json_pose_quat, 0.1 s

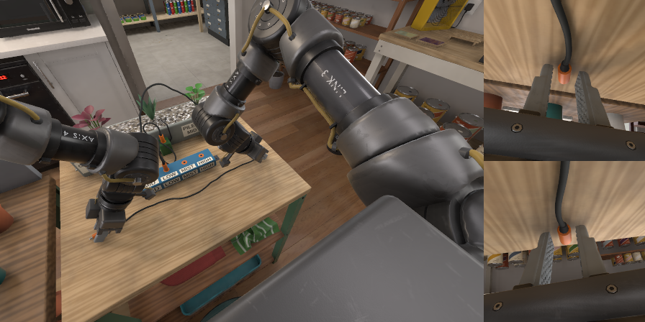R 507 -351 18, 14 -61 -78, 97 23 0, 27. L 489 166 18, 5 62 -79, -100 9 0, 27. Base. Camera 117 -41 532, 57 -34 -75, -52 -86 0
{"right": {"position": [0.507, -0.351, 0.018], "rotation": [0.260, 0.587, 0.739, -0.205], "gripper": 0.027}, "left": {"position": [0.489, 0.166, 0.018], "rotation": [0.241, -0.639, 0.696, 0.221], "gripper": 0.027}, "base": [0.000, 0.000, 0.000]}

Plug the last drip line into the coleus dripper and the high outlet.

{"right": {"gripper": 0.000}, "left": {"gripper": 0.000}}
